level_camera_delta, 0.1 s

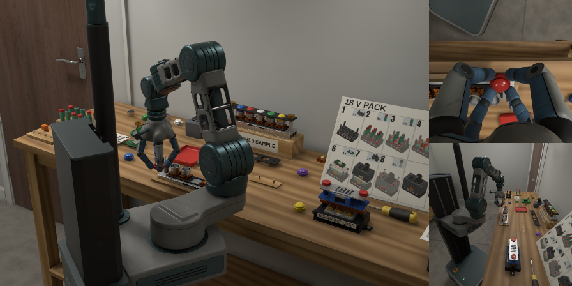R -181 789 1646, 0 100 1, -19 -1 98, 31, tips 0 -25 157, 24 0 157, 0 24 158, -25 0 157. Base. Camera 875, 0 40 92, 100 0 0

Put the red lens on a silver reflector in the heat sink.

R546500500499500500486t500508497i487500495m500486494r513500495 B500500500
